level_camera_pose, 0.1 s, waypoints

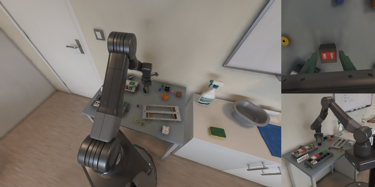R 49 696 648, 0 100 0, 36 0 -93, 56. Base. Head -43 50. Camera 737, 0 77 64, 100 0 0
R512674412500600500536500407056 B500500500 E500500

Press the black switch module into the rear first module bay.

R512674412500600500535500406056 B501500500 E504499
